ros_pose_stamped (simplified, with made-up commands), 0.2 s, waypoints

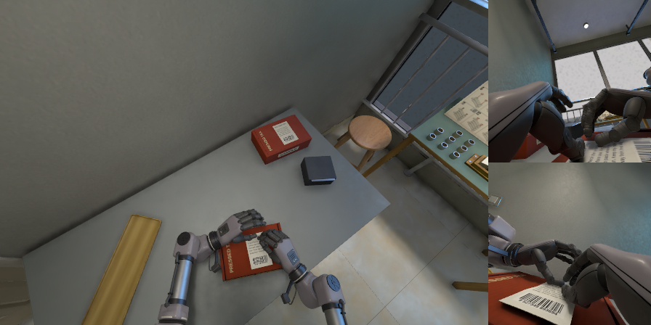R 317 -65 95, 49 66 -57, 68 13 72, 5, tips 16 40 122, 22 61 125, 5 60 125, -12 62 121, -31 62 109. L 354 -46 119, 15 -88 -45, -49 33 -81, 61, tips 17 -13 123, 24 -89 126, 5 -90 126, -15 -89 122, -37 -88 110. Base. Head 0 63. Camera 223 0 905, 45 0 -89, 0 -100 0
right_pose: {position: {x: 0.3172, y: -0.0646, z: 0.0946}, orientation: {x: 0.472, y: 0.750, z: 0.462, w: 0.033}}
right_gripper: {position: 0.0052}
right_thumb: {thumb_x: 0.0164, thumb_y: 0.0404, thumb_z: 0.1224}
right_index: {index_x: 0.0217, index_y: 0.0609, index_z: 0.1253}
right_middle: {middle_x: 0.0050, middle_y: 0.0603, middle_z: 0.1249}
right_ring: {ring_x: -0.0121, ring_y: 0.0616, ring_z: 0.1212}
right_little: {little_x: -0.0313, little_y: 0.0622, little_z: 0.1092}
left_pose: {position: {x: 0.3544, y: -0.0462, z: 0.1187}, orientation: {x: 0.255, y: -0.812, z: 0.521, w: 0.069}}
left_gripper: {position: 0.0615}
left_thumb: {thumb_x: 0.0165, thumb_y: -0.0128, thumb_z: 0.1235}
left_index: {index_x: 0.0243, index_y: -0.0890, index_z: 0.1255}
left_middle: {middle_x: 0.0050, middle_y: -0.0895, middle_z: 0.1257}
left_ring: {ring_x: -0.0146, ring_y: -0.0893, ring_z: 0.1217}
left_little: {little_x: -0.0366, little_y: -0.0876, little_z: 0.1095}
base: {forward: 0.0000, left: 0.0000, turn_left: 0.000}
head: {pan: -0.001, tilt: 1.101}

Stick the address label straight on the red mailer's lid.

right_pose: {position: {x: 0.3001, y: -0.0675, z: 0.0927}, orientation: {x: 0.472, y: 0.751, z: 0.461, w: 0.032}}
right_gripper: {position: 0.0181}
right_thumb: {thumb_x: 0.0134, thumb_y: 0.0267, thumb_z: 0.1254}
right_index: {index_x: 0.0217, index_y: 0.0605, index_z: 0.1257}
right_middle: {middle_x: 0.0050, middle_y: 0.0608, middle_z: 0.1250}
right_ring: {ring_x: -0.0123, ring_y: 0.0608, ring_z: 0.1212}
right_little: {little_x: -0.0309, little_y: 0.0617, little_z: 0.1092}
left_pose: {position: {x: 0.3525, y: -0.0466, z: 0.1116}, orientation: {x: 0.249, y: -0.811, z: 0.526, w: 0.065}}
left_gripper: {position: 0.0787}
left_thumb: {thumb_x: 0.0065, thumb_y: 0.0048, thumb_z: 0.1205}
left_index: {index_x: 0.0241, index_y: -0.0888, index_z: 0.1255}
left_middle: {middle_x: 0.0050, middle_y: -0.0892, middle_z: 0.1258}
left_ring: {ring_x: -0.0144, ring_y: -0.0891, ring_z: 0.1217}
left_little: {little_x: -0.0364, little_y: -0.0885, little_z: 0.1092}
base: {forward: 0.0000, left: -0.0001, turn_left: 0.000}
